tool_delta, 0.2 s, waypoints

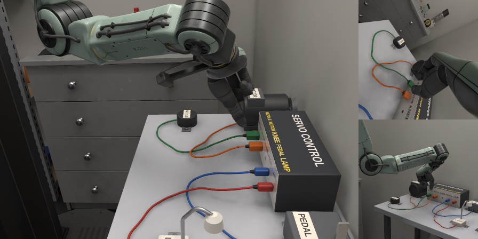R 111 329 622, 40 92 -1, 6 -1 100, 12, tips 20 34 148, 21 78 150, 8 52 90, -13 48 79. Base. Camera 430, -2 48 88, 100 5 0

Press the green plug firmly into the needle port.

R492514538500506499500t500501500i500499500m500500500r500500500 B500500500
